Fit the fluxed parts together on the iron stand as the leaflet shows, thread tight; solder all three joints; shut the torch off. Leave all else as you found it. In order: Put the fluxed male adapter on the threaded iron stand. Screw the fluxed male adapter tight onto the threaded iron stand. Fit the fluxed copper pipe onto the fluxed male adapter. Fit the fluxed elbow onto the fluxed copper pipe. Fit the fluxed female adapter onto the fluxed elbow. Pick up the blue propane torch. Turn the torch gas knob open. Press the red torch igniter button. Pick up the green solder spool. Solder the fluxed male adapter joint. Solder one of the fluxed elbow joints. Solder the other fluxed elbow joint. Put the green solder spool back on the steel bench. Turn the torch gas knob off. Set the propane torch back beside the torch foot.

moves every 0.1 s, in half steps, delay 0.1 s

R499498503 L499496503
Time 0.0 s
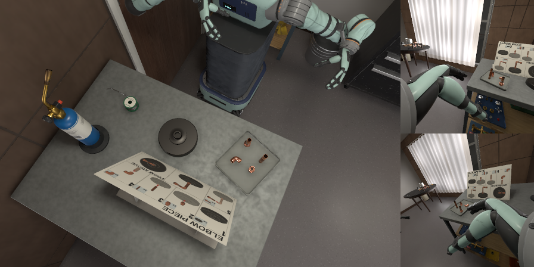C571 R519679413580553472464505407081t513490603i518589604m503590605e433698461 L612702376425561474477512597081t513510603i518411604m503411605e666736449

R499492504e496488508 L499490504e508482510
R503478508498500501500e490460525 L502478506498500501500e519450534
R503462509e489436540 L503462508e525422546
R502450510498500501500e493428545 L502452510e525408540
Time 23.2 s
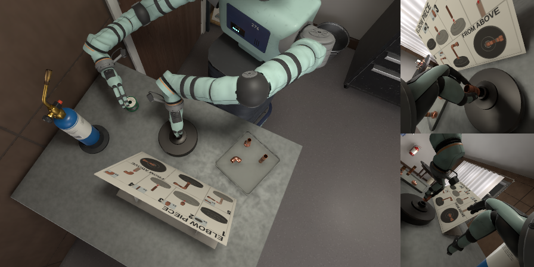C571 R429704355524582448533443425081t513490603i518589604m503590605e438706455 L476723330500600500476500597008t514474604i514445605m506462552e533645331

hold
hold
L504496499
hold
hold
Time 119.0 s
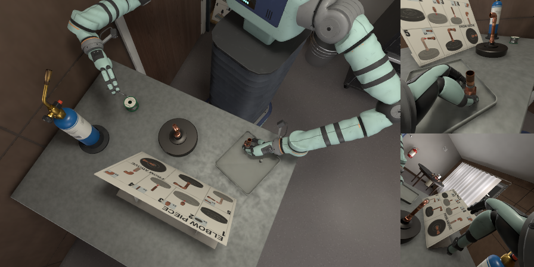C571 R430678354524582448533443425081t513490603i518589604m503590605e443677453 L546741322458574552578500563014t513479605i513442606m505463562e641668327

Lt500498500i500501500
Lt500494498i500507498m500500499
Lt501487496i502513496m500500497
Lt502482494i503518494
Lm500500497
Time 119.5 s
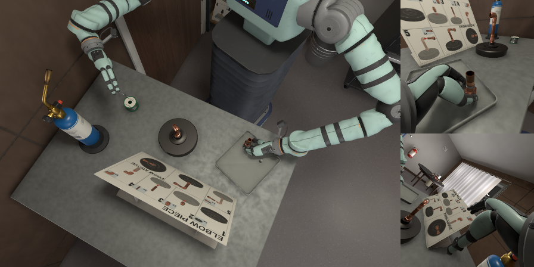C571 R430678354524582448533443425081t513490603i518589604m503590605e443677453 L546741322458574552578500563011t513477604i513444605m505463561e641668327

Li502518494m500500497
hold
Lm500500497
hold
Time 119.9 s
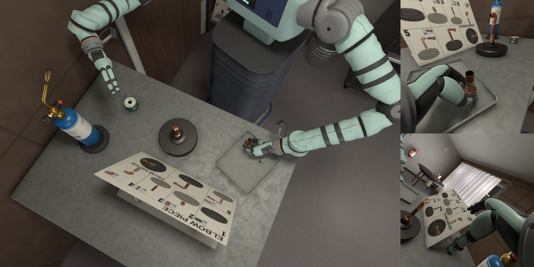C571 R430678354524582448533443425081t513490603i518589604m503590605e443677453 L546741322458574552578500563010t513476604i513445605m505463558e641668327

hold
L501470502m500500498
L498440501501502497500
L486424497502512493500
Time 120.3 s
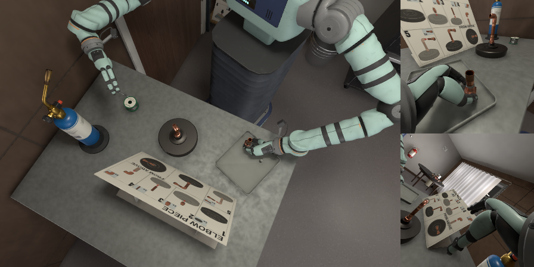C571 R430678354524582448533443425081t513490603i518589604m503590605e443677453 L546738322458574552578500563010t513476604i513445605m505463555e641665326

L471420491502522487500m500499498
L457434488501532480500
L448450485502540476500e427476457
L445454484498542471500e414484457
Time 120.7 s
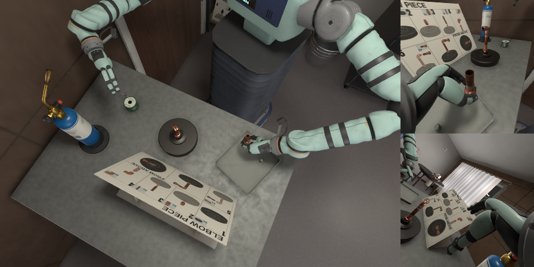C571 R430678354524582448533443425081t513490603i518589604m503590605e443677453 L541723320474577558586492550010t513476604i513445605m505462553e634650318

L443454485493540469500e409478461
L446456486481530466500e405472467
L447456490470522464500
L450456493464518466500
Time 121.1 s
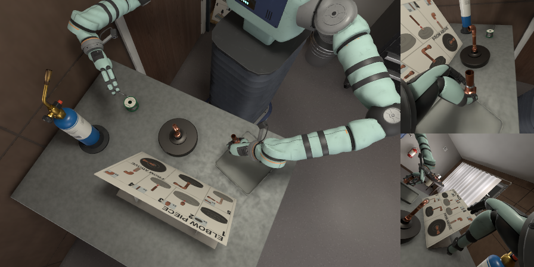C571 R430678354524582449533443424081t513490603i518589604m503590605e443678453 L529715316509583555593472526010t513476604i513445605m505462552e614645310

L452460492460514468500
L453468494456508473500
L453474494453504481500
L457482494451498488500
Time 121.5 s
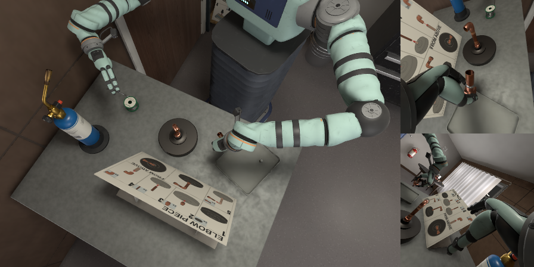C571 R429678354524582448533443425081t513490603i518589604m503590605e443678453 L519707313535590527587458527010t513476604i513445605m505462552e595636307

L463490497449496495500
L465496498449496500500
L465496498449494501500
L467496497449492506500
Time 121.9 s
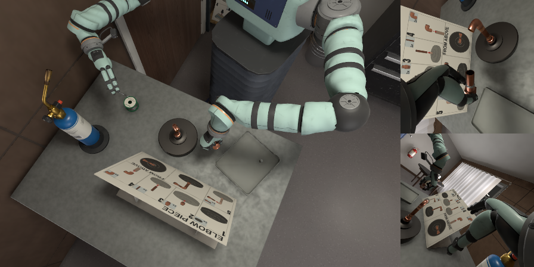C571 R429678354524582448533443425081t513490603i518589604m503590605e443678453 L510705310540592493583467544010t513476604i513445605m505462552e581631309

L467498497449494512500
L470500498452494520500
L474500499456494525500
L478500499456496527500
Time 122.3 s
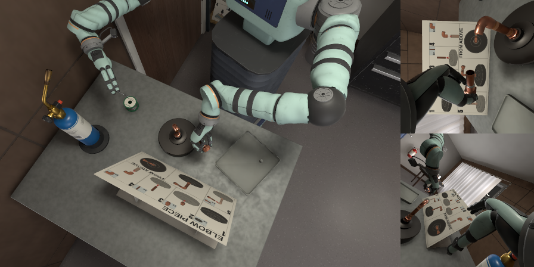C571 R429678355524582448532443425081t513490603i518589604m503590605e443678453 L502704308533586461582495557010t513476604i513445605m505462552e569631312

L478502499456496527500
L478504497459496528500
L476504498459496528500
L478506504459496528500e461554523
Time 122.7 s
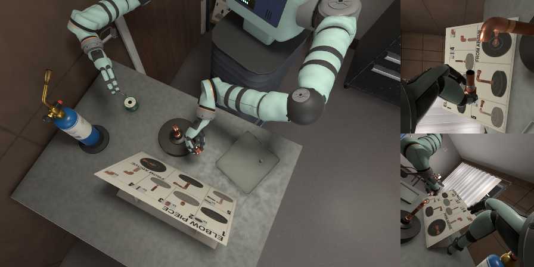C571 R429678355524582448533443425081t513490603i518589604m503590605e443678453 L495703306518574435577531556010t513476604i513445605m505462552e561638315

L479506512463498526500
L482506520470500524500
L484506527478500521500
L488506530483500517500
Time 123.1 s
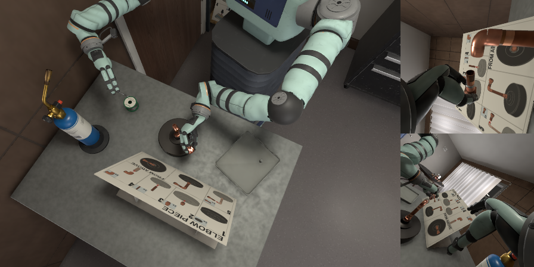C571 R429678355524582448532443425081t513490603i518589604m503590605e443677453 L489704307506556418566559545010t513476604i513445605m505462552e554650320

L491506527486502514500t500483495
L495502517490502508500
hold
hold
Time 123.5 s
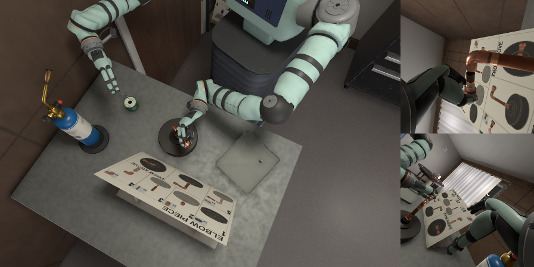C571 R429678355524582448532443425081t513490603i518589604m503590605e443677453 L486705312501547412560570538010t512476604i513445605m505462552e552659324

hold
hold
hold
L506496498
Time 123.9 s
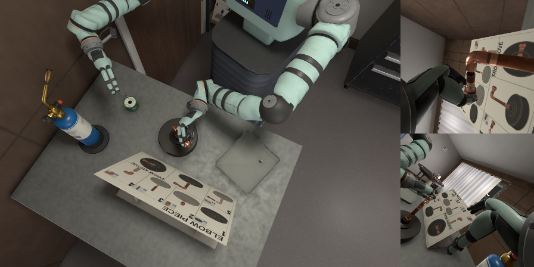C571 R429678355524582448532443425081t513490603i518589604m503590605e443677453 L486705312500547412560570538010t512476604i513445605m505462552e552659324

Le496490499
hold
L503498501
hold
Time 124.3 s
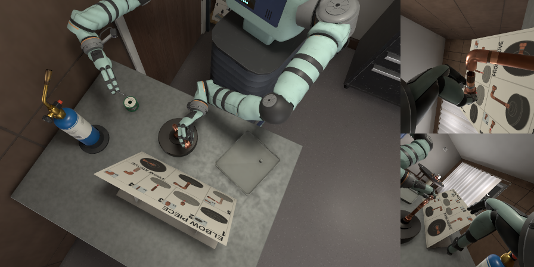C571 R429678355524582448532443425081t513490603i518589604m503590605e443678453 L486705312500547412560570538010t512476604i513445605m505462552e551658324

hold
L499498504501500502500
L497500510t503483494
L497500510503502501500
L498498507
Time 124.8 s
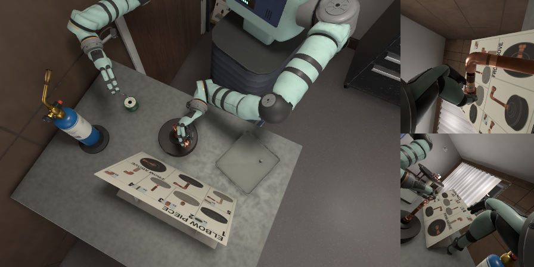C571 R429678355524582448533443425081t513490603i518589604m503590605e443678453 L486705313500548412560571538010t512476604i513445605m505462552e551659324

L499498504
hold
hold
hold
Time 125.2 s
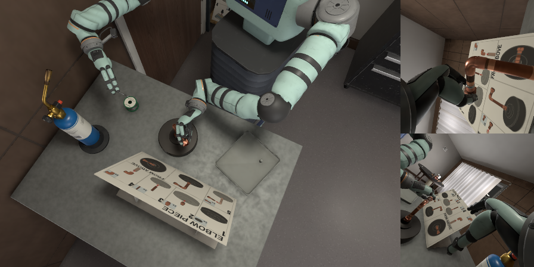C571 R429678355524582448532443425081t513490603i518589604m503590605e443678453 L485705314499548412560570538010t513476604i513445605m505462552e550659325

L504498501500502500500
L505498502
hold
L503496501
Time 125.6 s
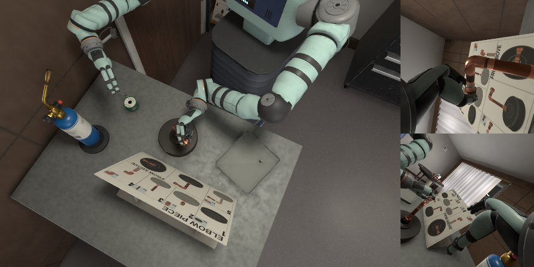C571 R429678355524582448532443425081t513490603i518589604m503590605e443678453 L485706314498548412560570538010t513476604i513445605m505462552e551659324

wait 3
L503498503
L502498506
L500496506
L498496507
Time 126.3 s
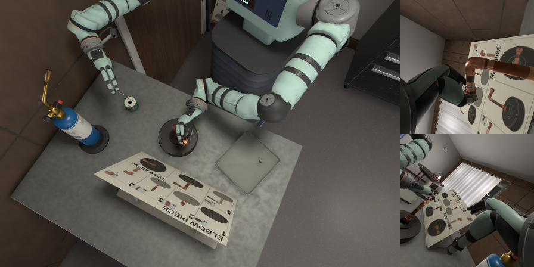C571 R429678355524582448532443425081t513490603i518589604m503590605e443678453 L485706314498548413560570538010t513476604i513445605m505462552e550659325

L498496507
L497496510
L498498511
L497498510
